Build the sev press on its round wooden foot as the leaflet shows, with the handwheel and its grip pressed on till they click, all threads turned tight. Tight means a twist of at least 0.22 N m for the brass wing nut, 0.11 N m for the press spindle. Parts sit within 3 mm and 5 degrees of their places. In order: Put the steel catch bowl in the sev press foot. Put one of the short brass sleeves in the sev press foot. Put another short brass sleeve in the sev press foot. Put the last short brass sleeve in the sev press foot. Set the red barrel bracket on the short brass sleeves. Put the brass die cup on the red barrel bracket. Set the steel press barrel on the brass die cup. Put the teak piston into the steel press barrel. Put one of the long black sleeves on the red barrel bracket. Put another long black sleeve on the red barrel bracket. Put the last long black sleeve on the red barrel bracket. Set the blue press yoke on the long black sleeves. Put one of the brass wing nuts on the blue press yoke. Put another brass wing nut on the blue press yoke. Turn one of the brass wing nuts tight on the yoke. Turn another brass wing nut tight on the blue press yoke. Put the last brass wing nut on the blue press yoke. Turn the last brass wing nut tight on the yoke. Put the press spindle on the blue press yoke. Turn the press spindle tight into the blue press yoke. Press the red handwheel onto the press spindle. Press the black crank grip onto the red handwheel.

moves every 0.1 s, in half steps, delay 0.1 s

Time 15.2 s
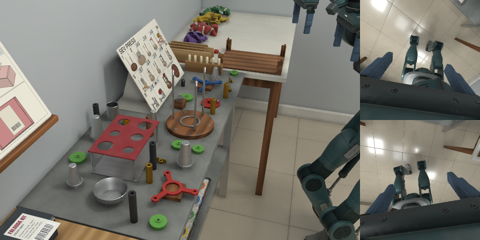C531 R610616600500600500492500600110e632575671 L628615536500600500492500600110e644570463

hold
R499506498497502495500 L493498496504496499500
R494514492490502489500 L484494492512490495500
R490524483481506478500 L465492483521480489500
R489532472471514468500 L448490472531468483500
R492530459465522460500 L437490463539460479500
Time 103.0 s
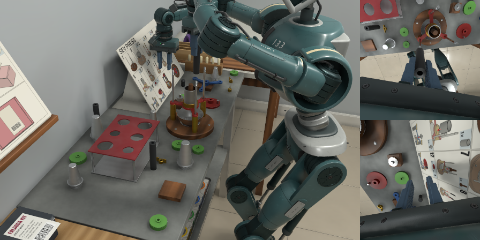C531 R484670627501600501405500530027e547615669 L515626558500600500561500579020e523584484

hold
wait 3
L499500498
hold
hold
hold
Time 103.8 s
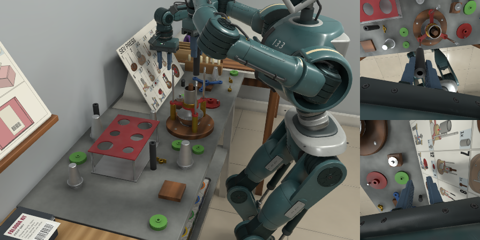C531 R484670627501600501405500530027e547615669 L514627557500600500561500579020e523584484

L502508501
L502516501
L500522500
L502522501
L502520501
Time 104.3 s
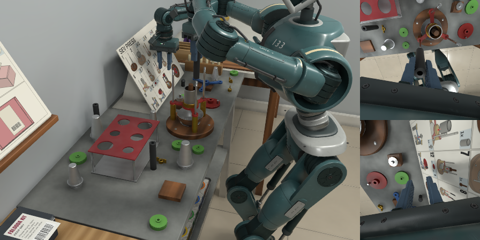C531 R484670627501600501405500530027e547615669 L515630557500600500561500579020e522586483

L500516500
L500518500
L500522500500498500500
L500522500500484500500
L500518500500468500500
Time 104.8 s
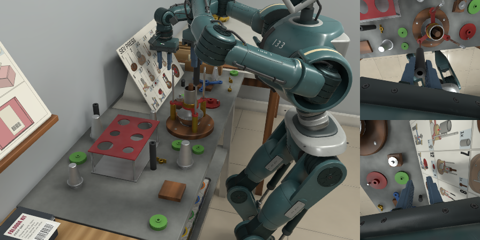C531 R484670627501600501405500530027e547615669 L515636557500600500560500580020e521589483

L500514500500458500500
L500514500500462500500
L500518500500496500500e500500500
L500524500500532500500
L500532500500542500500
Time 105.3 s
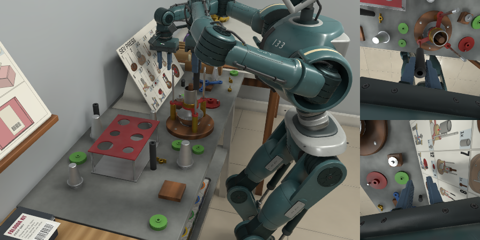C531 R484670627501600501405500530027e547615669 L515641557500600500543500590020e521589483

L500540500500536500500
L500552500500520500500
L502562501
L500564500
L500562500
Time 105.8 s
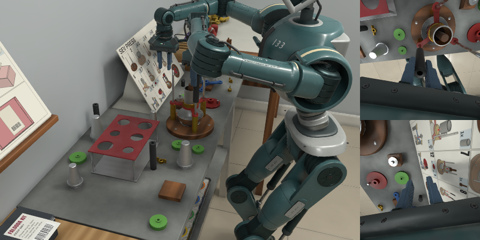C531 R484670627501600501405500530027e547615669 L515655557500600500562500579020e519597482

L500550500
L500534500e498512501
L500520500e499502502
L500512500
L500506500
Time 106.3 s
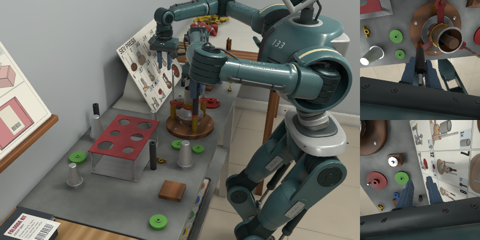C531 R484670627501600501405500530027e547615669 L515665557500600500561500579020e517602483

hold
hold
R500488500498500499516 L500502500500500500512
R497470495498502499500
R491450481495512503500
R483442464493522504500 L500498500
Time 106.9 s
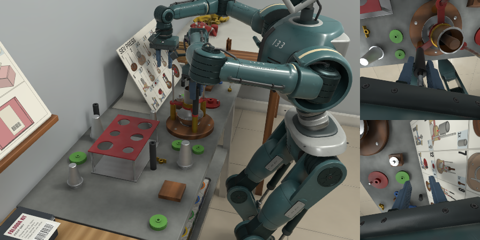C531 R484667627501600500405501531042e547614668 L515666557500600500561500579031e517603483

R470456440486536507500 L500486500
R457478420481548509500 L500472500
R453492413480552511500 L498456499
R450498414482552514500 L498440499500500500512
R443500417483554516500e462496465 L500424500
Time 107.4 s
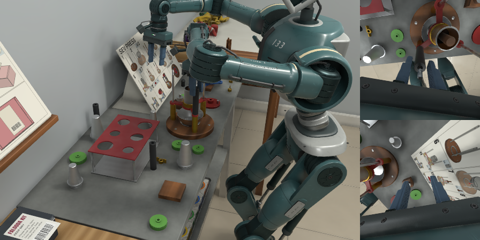C531 R475657609491599488422500563043e539612663 L515660557500600500561500579032e518600482

R434500422487554517500e456492455 L500418500
R420496427489552520500 L494422492
R410498435489550520500 L486438482500496500500
R401498443491548520500 L474476464500492500500
R399500453495546519500 L462518447498490499500e504506453
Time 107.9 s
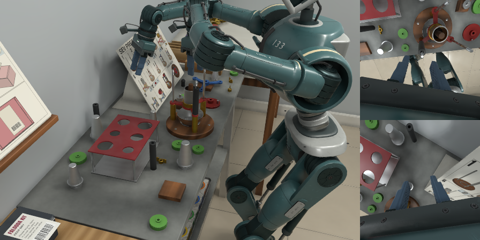C531 R455657588467594487462499592043e526612649 L513640556500600500560500580044e521591481

R396498454497546520500 L453544436498486499500
R398500454499544520500 L448556430500484500500
R404518458501542521500e462506393 L447560428500486500500
R412538464502538517500e471518389 L449560428500486500500
R438560477501528513500e482532412 L449560428500486500500
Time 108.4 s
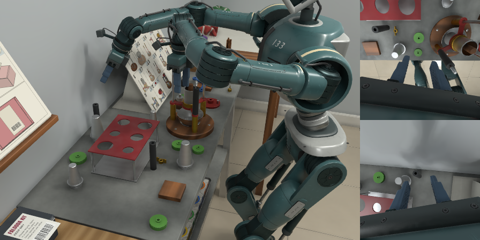C531 R428658575448585503503499600043e514612623 L501651538500600500550500587044e521598466

R468576489500516508500 L447560428500486500500
R486564498501506504500 L448560430500486500500
R496540501 L448558430499486502500
R499518502 L453552436499486502500
L459546444500488500500
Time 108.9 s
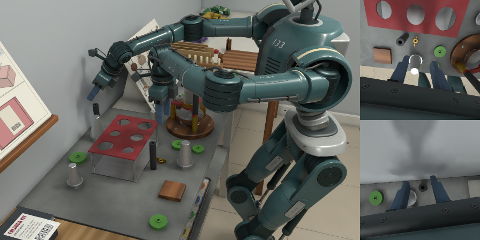C531 R418673572443582511517499598043e511621609 L486667519501600500538500593044e524608454

L470536459500490500500
L482520475
L491508487
R500500500
hold
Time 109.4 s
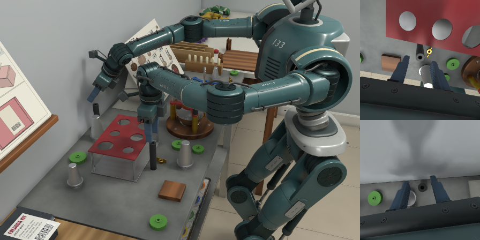C531 R418673572443582511517499599043e511621609 L479676509501600500531500595044e526612451

hold
hold
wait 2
L501500502
hold
hold
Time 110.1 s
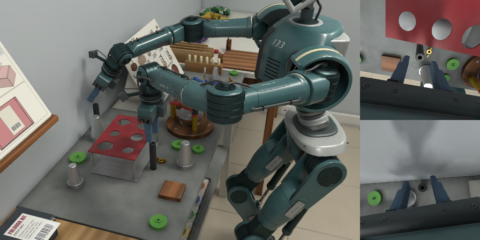C531 R418674572443582511517499599043e511621609 L479676509501600500531500595044e526612451

hold
R500512500
R500524500
R500538500
R500546500
R499546502
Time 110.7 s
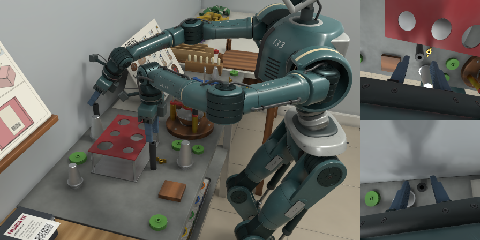C531 R418678572443582511517499599043e511624608 L479676509501600500531500595044e526612451

R500540500
R500530500
R500518500
R500508500
hold
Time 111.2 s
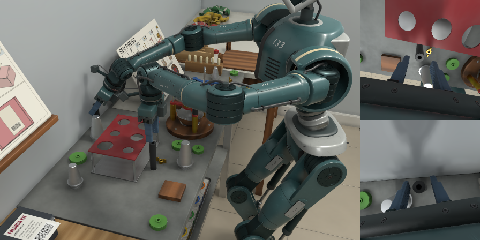C531 R418688572443582511517499599043e512629606 L479676509501600500531500595044e526612451

hold
R502500501500500500472
hold
R499500502
hold
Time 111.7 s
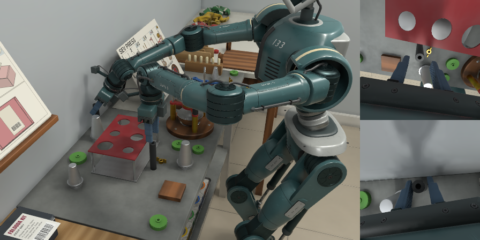C531 R419688572443582511517499599026e512629607 L479676509501600500531500595044e526612451

hold
hold
R501500498500500500493
hold
R500500500500500500504
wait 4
R500488500
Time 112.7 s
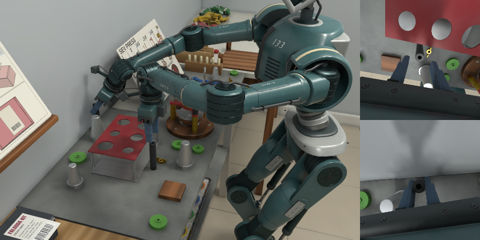C531 R418688572443582511517499599020e512629606 L479676509501600500531500595044e526612451

R500474500
R500462500e496474507
R500456500
R502448501
R510440501
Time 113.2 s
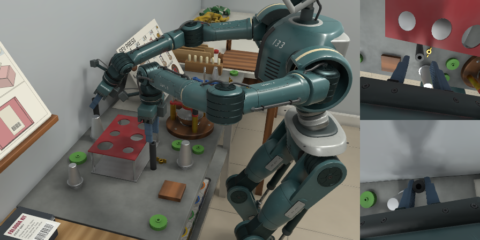C531 R419681572443582511517499599020e511625608 L479676509501600500531500595044e526612451

R536436505
R562436508
R578436510500498500500e518454579
R586436510e520452572 Le499492502
R590438511e523456562
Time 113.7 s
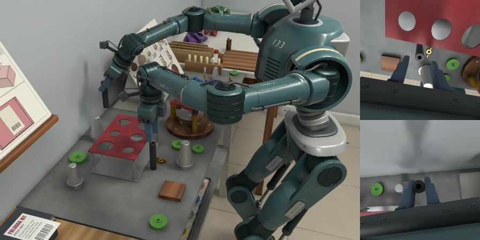C531 R431664573443581510516499599020e513614623 L479676509501600500531500595044e526612451

R588436511
R588438513502498501500
R588436511
R588436511
R588436511
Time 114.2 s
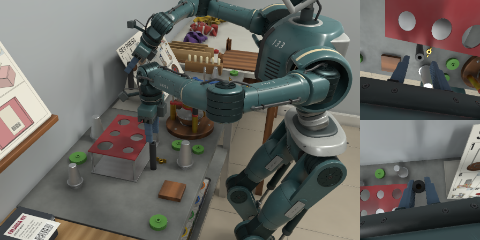C531 R455646576442581510515499599020e521604639 L479676509501600500531500595044e526612451

R586436510501498498500e527464530
R586436510e528460526
R586438510e529464524
R582442509500498500500e526470519
R570458508e521476514
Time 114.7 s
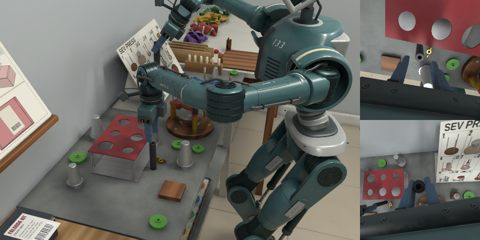C531 R479629579442581509514499599020e528595647 L479676509501600500531500595044e526612451

R552478506
R531502502
R512518501
R502516501
hold
